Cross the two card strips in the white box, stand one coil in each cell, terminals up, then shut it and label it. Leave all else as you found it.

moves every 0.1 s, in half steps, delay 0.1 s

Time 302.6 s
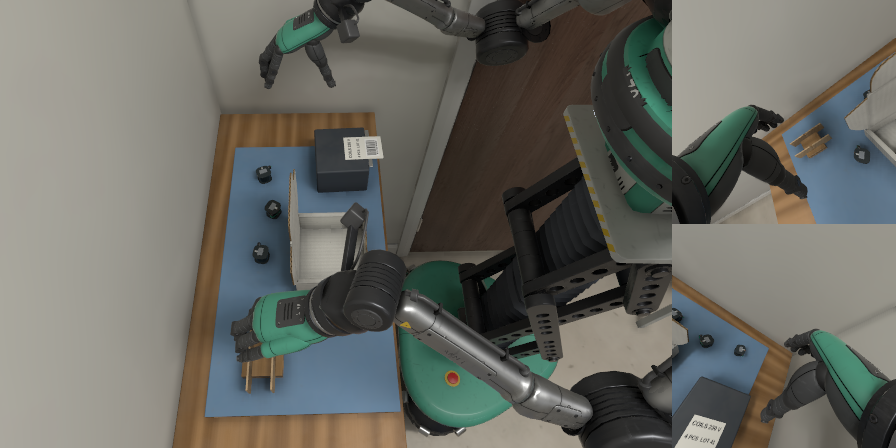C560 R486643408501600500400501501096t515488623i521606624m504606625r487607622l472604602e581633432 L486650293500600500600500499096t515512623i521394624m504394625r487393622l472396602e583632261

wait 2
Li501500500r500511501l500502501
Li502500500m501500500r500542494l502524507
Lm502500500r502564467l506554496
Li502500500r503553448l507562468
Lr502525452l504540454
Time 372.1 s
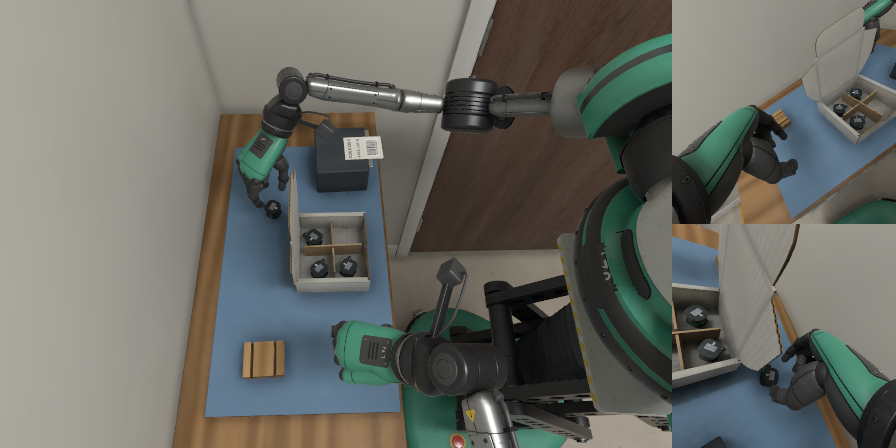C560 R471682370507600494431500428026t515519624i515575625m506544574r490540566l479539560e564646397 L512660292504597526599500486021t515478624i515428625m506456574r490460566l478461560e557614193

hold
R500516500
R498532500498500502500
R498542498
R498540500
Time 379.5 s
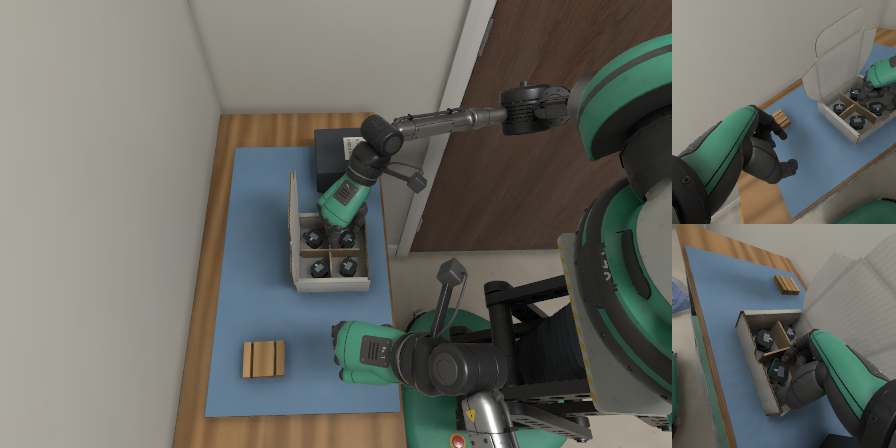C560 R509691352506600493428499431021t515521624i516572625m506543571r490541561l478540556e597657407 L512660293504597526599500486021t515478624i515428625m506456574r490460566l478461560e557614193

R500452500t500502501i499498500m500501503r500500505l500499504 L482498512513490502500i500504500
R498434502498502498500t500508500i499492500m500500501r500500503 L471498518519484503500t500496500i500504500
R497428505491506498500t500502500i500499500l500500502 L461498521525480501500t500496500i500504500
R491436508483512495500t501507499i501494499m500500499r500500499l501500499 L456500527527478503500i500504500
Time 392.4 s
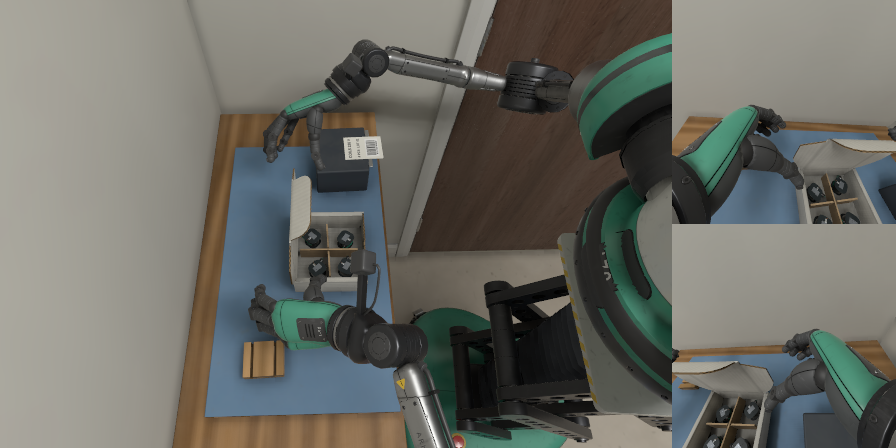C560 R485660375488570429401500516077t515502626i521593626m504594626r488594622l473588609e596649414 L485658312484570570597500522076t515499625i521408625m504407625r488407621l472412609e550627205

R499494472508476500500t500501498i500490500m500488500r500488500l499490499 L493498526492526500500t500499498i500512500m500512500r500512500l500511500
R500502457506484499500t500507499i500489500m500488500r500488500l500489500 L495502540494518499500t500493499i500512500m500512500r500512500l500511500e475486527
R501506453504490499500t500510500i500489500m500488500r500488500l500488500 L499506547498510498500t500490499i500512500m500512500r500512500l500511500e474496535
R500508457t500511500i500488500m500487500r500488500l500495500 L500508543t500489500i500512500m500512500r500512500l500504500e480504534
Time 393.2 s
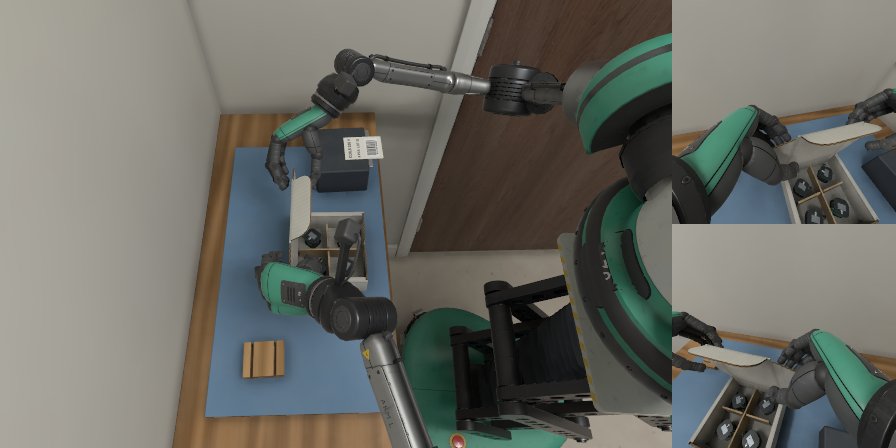C560 R485660363502575433400500498031t515520625i521566626m504565626r488564622l472566609e588649411 L483660324498574567600500502029t515480624i521436626m504435625r488435622l472434610e543624214

R500500500t500503500r500496500l500498500 Lt500494499i500506499m500504499r500504500l500503500
Rt501508498i500492498m500495499l500498500 Lt500499500i500502500m500502500r500502500
Rt500502500i500498500m500498500 Lt500496500i500502500m500502500r500502500
Rt500505499i500497499m500498499 Lt501491498i499503499m500501500
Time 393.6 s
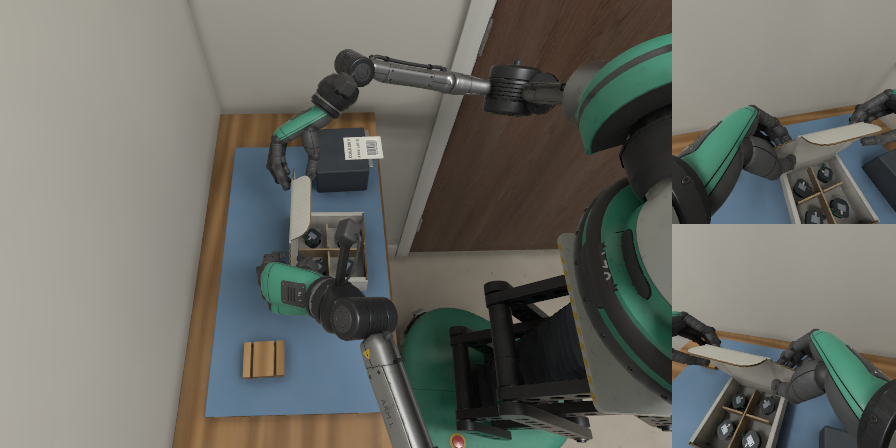C560 R485660363502574433400500498018t515529624i521561625m504562626r488562622l472564609e588649411 L483660324498574567600500502016t515471624i521440625m504439625r488439622l472437610e543624214

Rt501511497i500495499m500498499 Lt500499500i499500500
Rt500502500i500501500m500501500 Lt500498500i500501500
Rt500504499i500498500m500498500r500494500l500494500 Lt500493498i500504499m500503499r500506500l500505500
Rt501511497i500494498m500496499r500493500l500493500 Lt500497500i501504500m500504500r500505500l500506500
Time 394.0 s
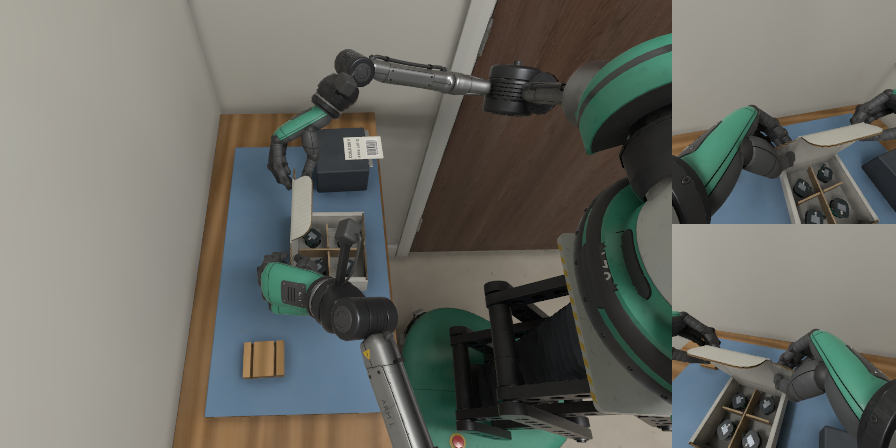C560 R485660363502574433400500498005t516538622i521556624m504559625r488561622l472563609e588649411 L483660324498574567600500502012t515467624i520441625m504440625r488439622l472438610e543624214

Rt502523490i500486495m501492497 Lt500498501r500505500l501506500
Rt503523489i499486494m501492497l500497500 Lt499505502i500502501m500503501r500505500l501506500
Ri499486494r501494497l500497500 Li500504501m500504501r500505500
Rt502519491m500494498 Li500504500m500504500
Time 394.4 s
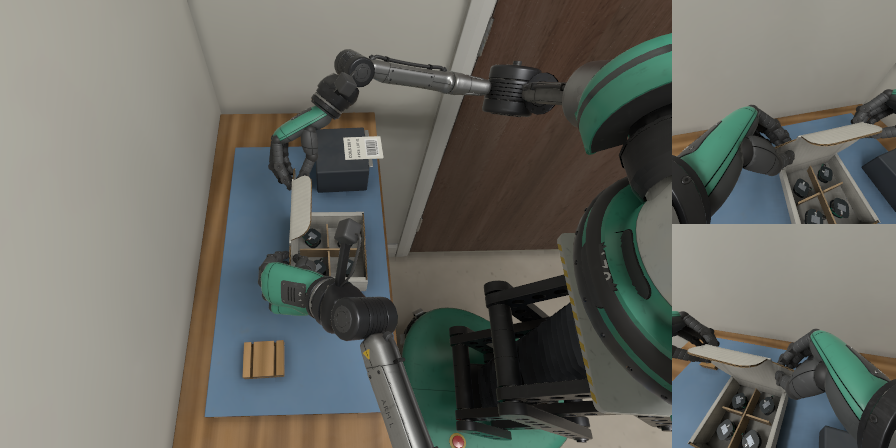C560 R485660363502575433400500498000t516542621i521555624m505556624r487556622l472556609e588649411 L483660324498574567600500502005t515464624i521445625m504444625r488445622l472444610e543624214

Rt502520491i499485494m500493498 Li500504500m500505500r500500499
Ri499485494r500496498l501498500 Lt501486496i499506497m500502498r500502499l500503500
R504500499501500504500t502522490 L504500501499500504500t503474491i499512495m500504497r500503499
R510502500500500510500 L510502500498500513500t504468486i498516492m500506496r501503499
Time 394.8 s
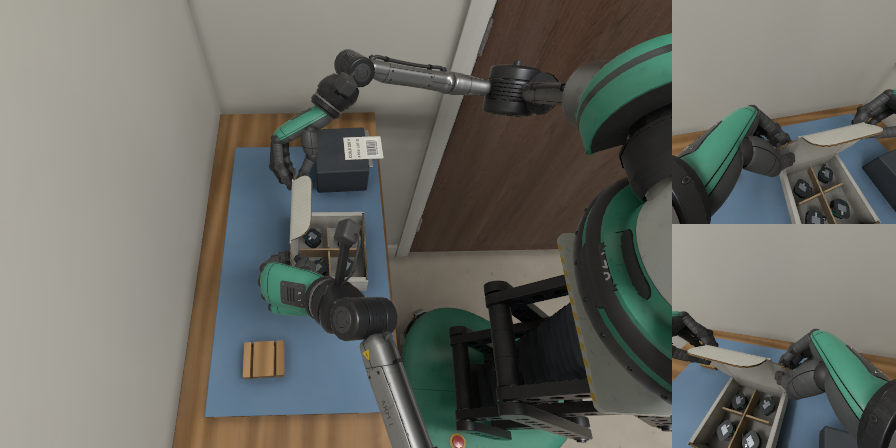C560 R485660363502574433400500498000t516542622i520554624m504555624r488554621l472554609e588649411 L483660324498574567600500503005t515467625i521447626m504448626r488448621l473447610e543624214

R516504501499500518500t503523489i500484493m500493497l500499500 L516502499500500520500t504472487m500507496r501504498
R522504500499500525500 L522502500501500526500t503472487i496517492l500501500
R527506501499500529500 L527500503502500530500
R530506498500500531500 L529502503502500530500m501506497
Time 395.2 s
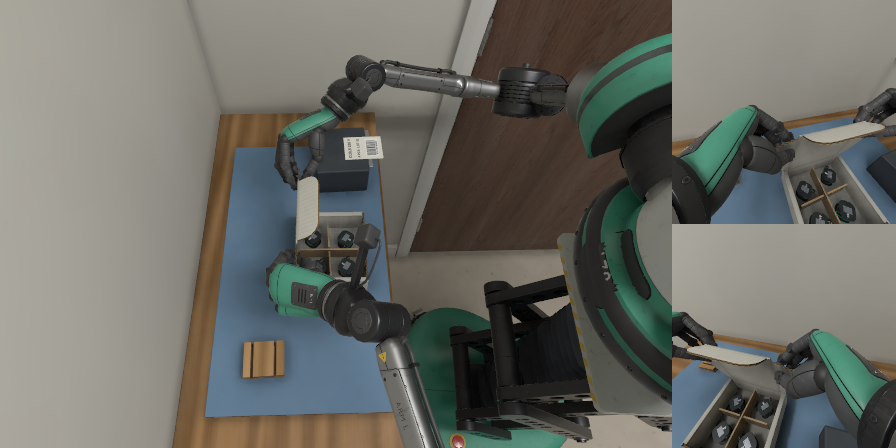C560 R487661363492574433401488498000t517542622i524554625m504554625r487554621l473552609e595652412 L486660324489574566599513502000t517461624i527450625m504449624r488449621l473450610e545627212

R532508498500500531500 L529504503500500531500
R532510498500500533500 L529506501500500533500
R532512498498500531500 L529508501500500533500e522534496
R532514498497498529500t500523489i494484493r501498500 L531508500502498530500i496518491e522532498
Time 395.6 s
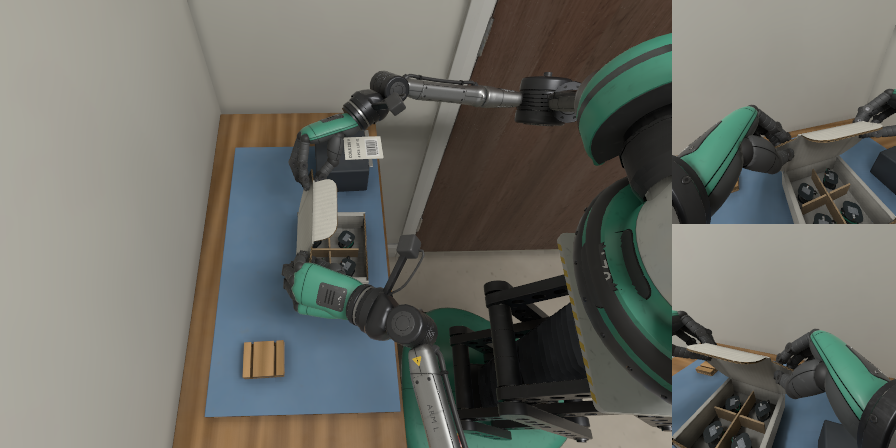C560 R493662363476570433406466498000t518542622i525554625m504554625r487554621l472552609e607656410 L491662324473570566594534502000t516461624i523448626m504448624r488449621l472451610e550635211

R528512499499498525500 L527508501501498526500
R520510498500500520500 L521506502502500520500
R512510500500500512500 L513506502500500512500
hold
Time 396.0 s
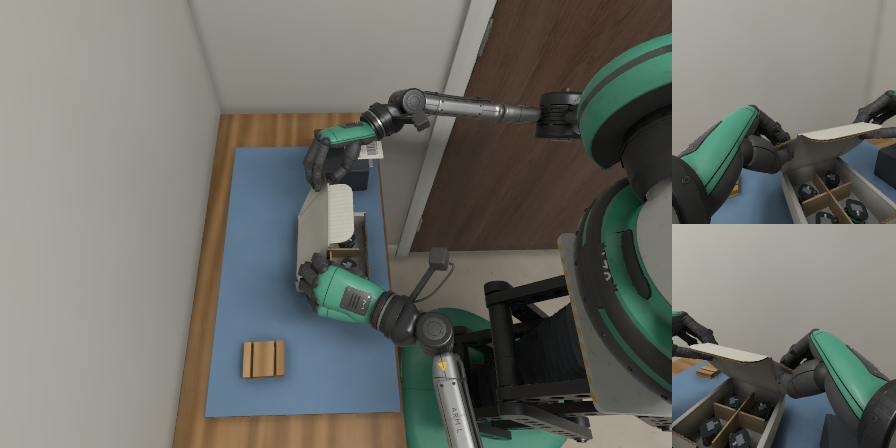C560 R498663363464564433414449498000t516543622i518555625m504554625r488553621l472552609e617661404 L496663324460564566586551502000t516460624i522448626m504448624r488449621l472451610e554641210

R498502502499500496500 L498498500499500496500
R490498502500500488500 L490494500500500488500
R482492499500500478500 L480490500500500480500
R475490499501500471500 L473488499501500471500
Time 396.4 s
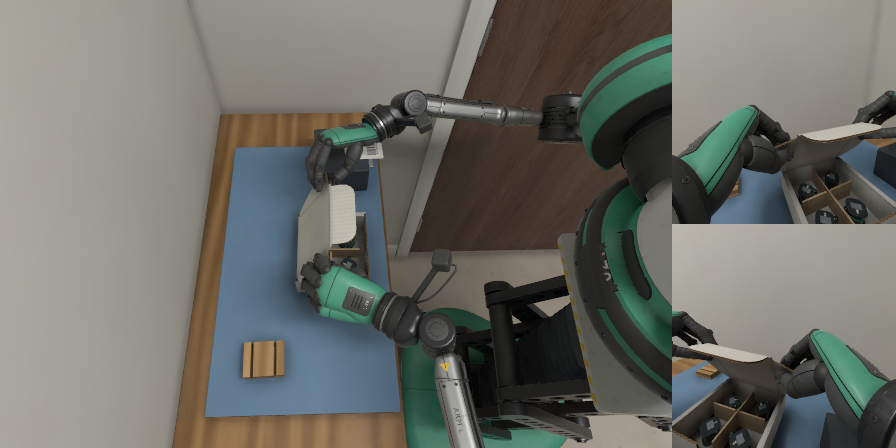C560 R498663363464564432413450498000t516543622i517555625m504554625r488553621l472552609e617660405 L496663325461564566586550502000t516460624i522448626m504448624r488449621l472451610e554640210

R471490499500504467500 L471488499502498467500
R471492499498506468500 L474490501502494467500e473466509
R478494500497512472500t501522489i502482492m501492496r500498499 L480492502503488473500e478478514
R488496500494520481500 L488494500505482483500e487496517
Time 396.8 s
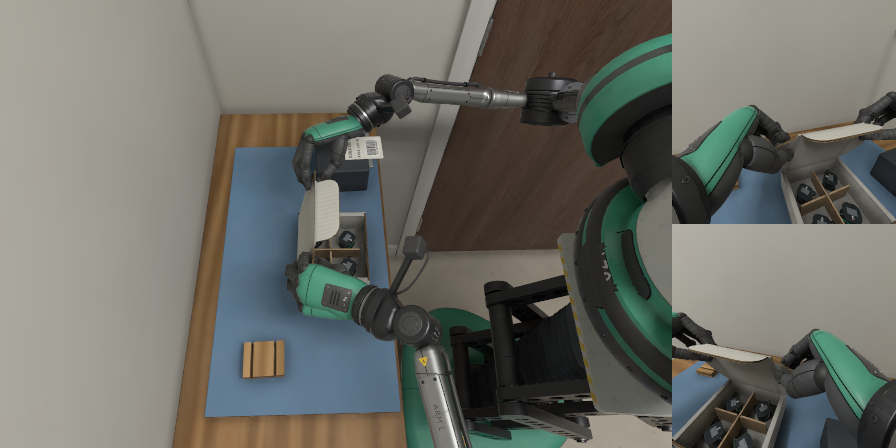C560 R493661363477570433405469500000t516543622i517555625m504554625r488553621l472552609e607655411 L491661324474570567595531505000t515460624i522448626m504448624r488449621l472451610e549634211

R498500500493526487500 L498498500506476491500e494514521
R504502497493530493500 L504500501507470495500
R506502497493532497500 L506498501508468499500
R506504499494532499500 L504498501508466499500
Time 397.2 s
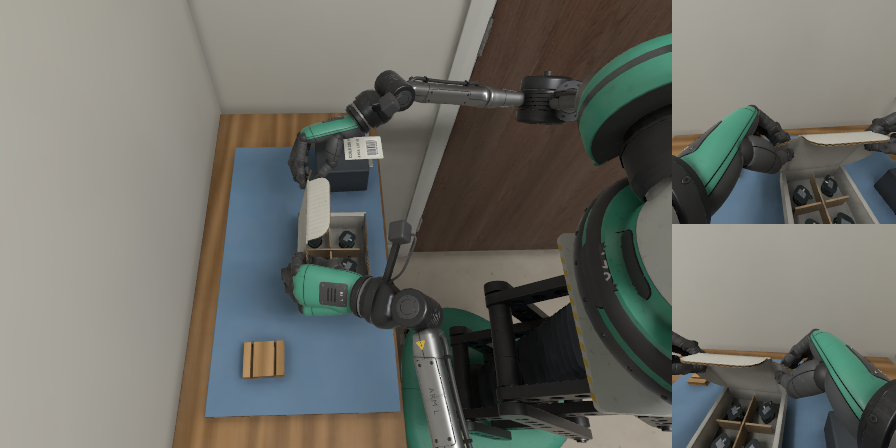C560 R491661363473570434404479517000t516542622i517554625m505554625r488554622l472552609e607655410 L490661324470570565595521521000t515460624i522448625m504448624r488448621l472451610e548636215

R508504499494532499500 L505498503508466499500t502473487m500506497r501506497
R507504497491532498500e522536453 L507500503508468500500
R507504497491532498500e518538446 L507500503508468500500
R507504497494532499500e515540438 L505500503508468500500
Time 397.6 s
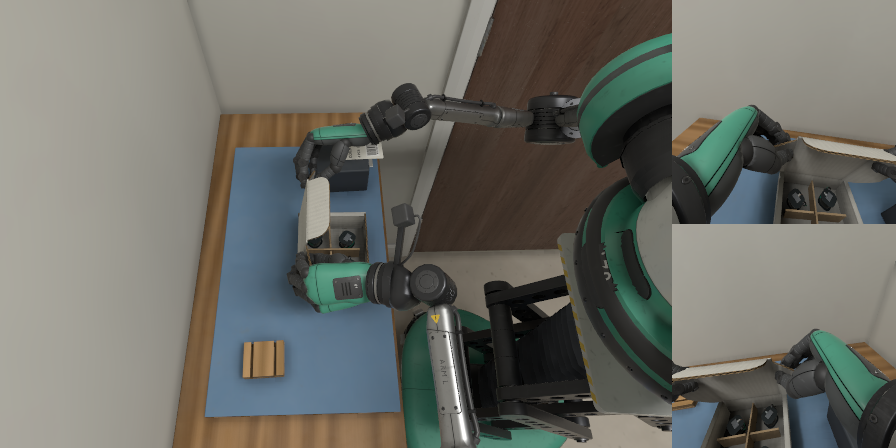C560 R492661363459567438410481539000t516542622i517554625m505554625r488554622l472552609e611662403 L490661325456567560588519543000t515461624i521449625m504448624r488447622l472451610e548642223

R507504497494534499500e514540432 L505500503508468499500e495518548
R507506495492532500500t500522489i503482492r500498499 L505502503508468499500
R506504497494528499500 L503500504506472501500
R504504497496522499500 L503500504504478501500
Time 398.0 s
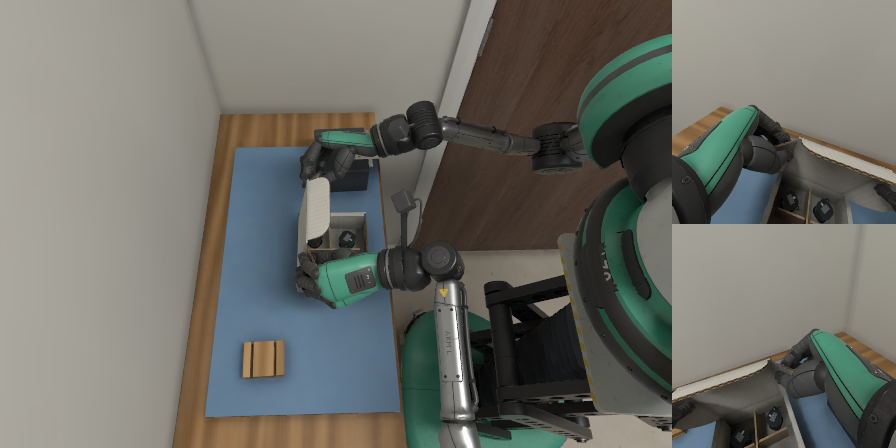C560 R492661362445564446421483559000t516542622i517554625m505554625r488555622l472552609e614670390 L491661325443564552576516563000t514461624i521449625m504448624r488447622l472451610e547646233

R502504498496514499500 L502500502504486499500
R502504500498506498500
hold
hold
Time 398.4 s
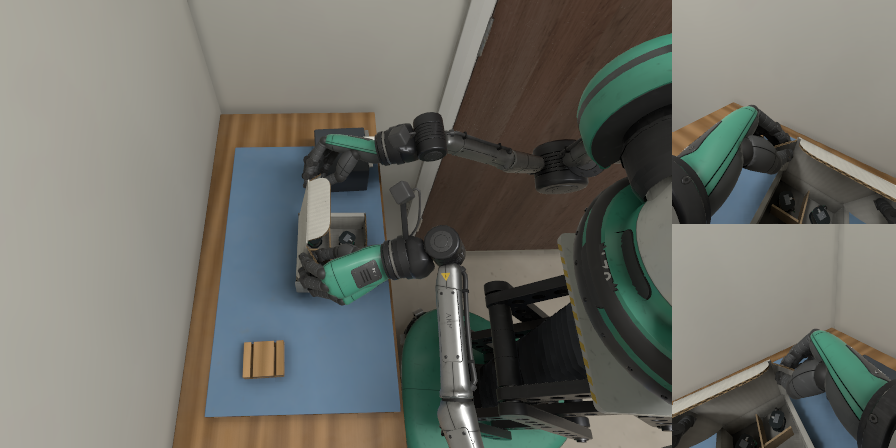C560 R493661362440563451428484568000t515542622i517553625m505554625r487556622l472552609e615672383 L491661325438563547569515571000t514461624i521449625m504448624r488447622l472451610e547648238

R500504500t500512495i502490496m500496498r500498500 Lt502486495i499508497m500503499r501504498
Rt500499500i500499500m500499500r500499500 Lt500501500i500501500m500501500r500501500
Ri500501500m500501500r500501500l500501500 Li500499500m500499500r500499500l500499500
Rt500499500i499502500m500502500r500502499l500502500 Lt500501500i500498500m500498500r500499500l500498500
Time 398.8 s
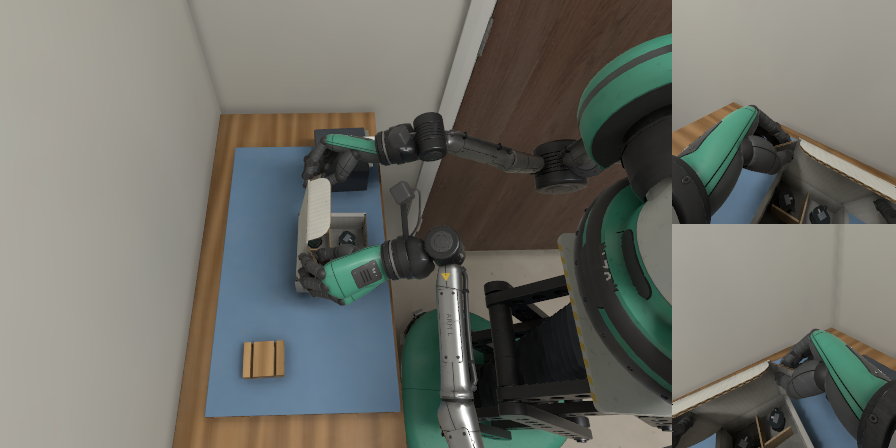C560 R493661362440563451428484568000t515541622i517554625m505555625r487556622l472552609e615672383 L491661325438563547569515571000t514462624i522449625m504447625r488446622l472451610e547648238

Rt500499500i499502500m500502500r500502499l500503500 Lt500501500i500497500m500498500r500498499l500497500
Rt500498500i499503500m500503500r500502499l500504500 Lt501502500i500497500m500497500r500499499l500496500
Rt500490501i500509500m500508500r500508500l500509500 Lt501508500i500489501m500492500r501497498l500490500
Rt500487501i502509500m500508500r500509499l500513500 Lt502511500i500487500m500490500r500489500l500486500
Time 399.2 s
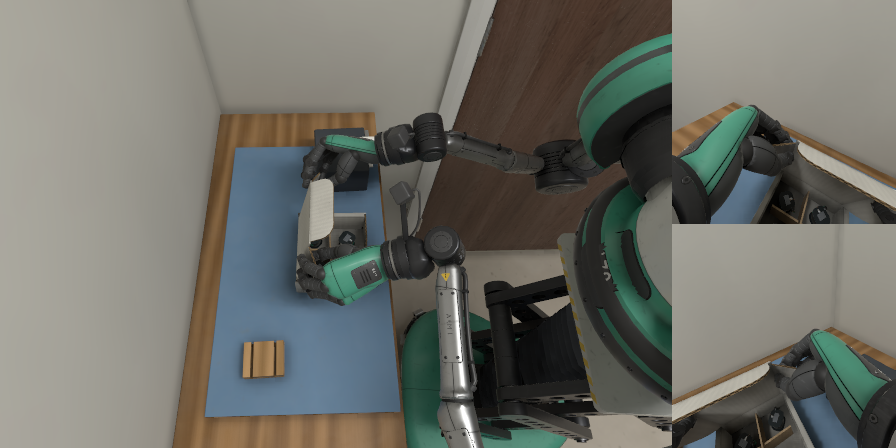C560 R493662362440563451428485568005t515538623i516557625m505558625r487561622l472556609e615673383 L491661325438563547569515571006t514465624i521446625m504444625r487441622l472447610e547648237

Rt500488501i502508500m500507500r501508499 Lt502512499m500491500r501489499l500489500
Rt500495501i503504501r501503500l500507500 L500500500t501504500l501493500
Rt500500501i503502501r500499500 Lt500499500r500499500l500495500
Lr500502500
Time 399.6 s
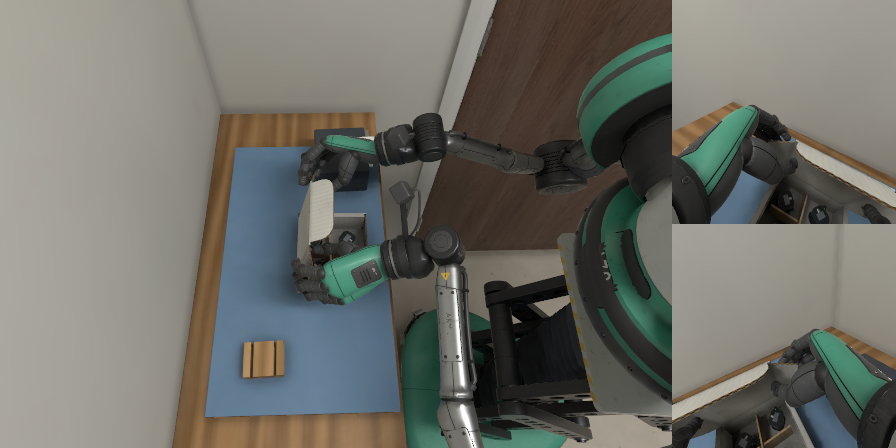C560 R493662362440563451428485568026t515526624i519566625m504566625r488569621l472568609e615673383 L491661325438563547569515571027t516476624i522434625m504434625r488430621l473434610e547648238

R501500506498496502500 L501500494500502502500
R503500516495490505500r500498500 L503500485503508506500r500502500
R505500526493486507500 L505500475506516509500
R504500532493482507500 L506500468506520509500e513488428
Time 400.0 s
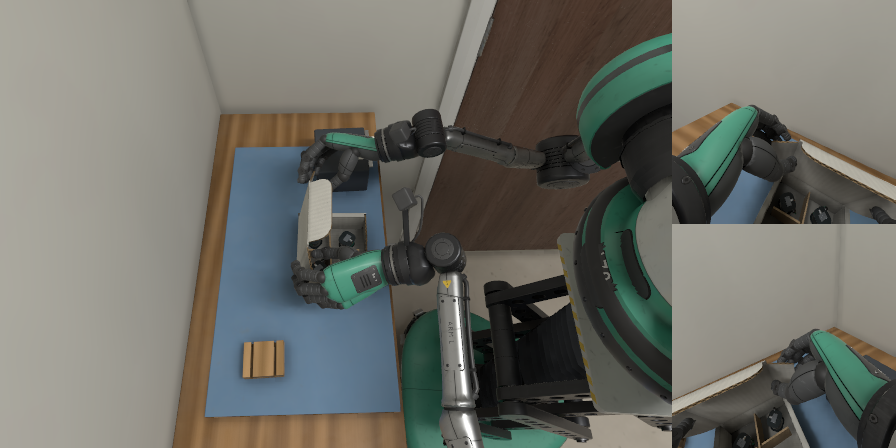C560 R493662364441561447425485565024t515527625i521566626m504566625r487567621l472568609e616672385 L491661324438560550571516568025t515473624i522433625m504434625r488433621l472431610e548648235

R505498538498480500500 L507500462502520502500e512480424
R506494546506480491500 L508496456496520491500e513472428
R508494543510482486500 L508494458491518485500e511470437
R506494533510486488500 L508496468490514488500
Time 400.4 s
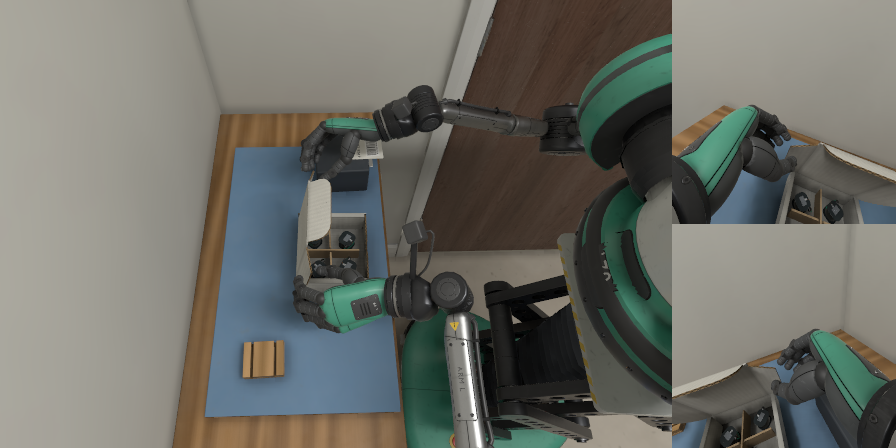C560 R494662371449561440418485555024t515527625i521566626m504566625r487567621l472568609e619664399 L493661317445560558579515559025t515473624i522433625m504434625r488433621l472431610e551645220

R504496520507492493500 L507498480492510491500
R501496508
R500500502
L500500500
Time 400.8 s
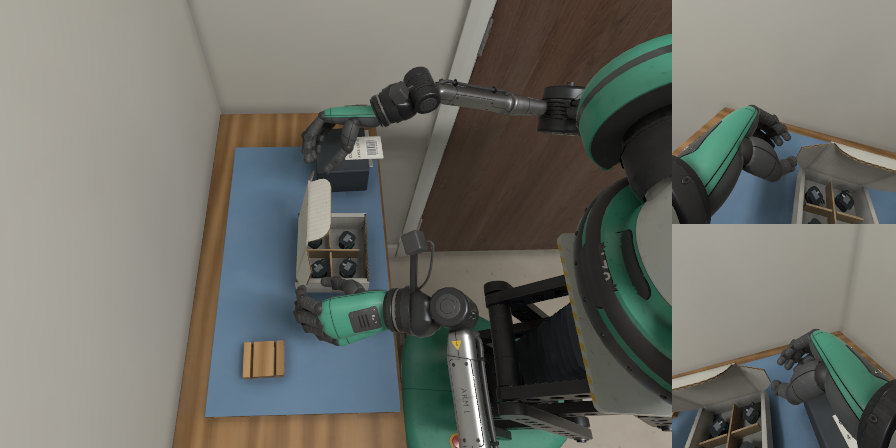C560 R495661375456567440414488549024t515527625i521566626m504566625r487566621l472568609e618658407 L495660312454566559584512552025t515473624i522433625m504434625r488433621l472431610e552641214

hold
Lt500501501i500498501m500501500
Lt499509502i498489502m500507496r500505498l500501499
Lt499523502i496475502m501519478r501518485l503513494
Lt500532499i496470499m502521461r502528464l506526480
L500500500t501530497i496472496m503515460r502521454l507527463
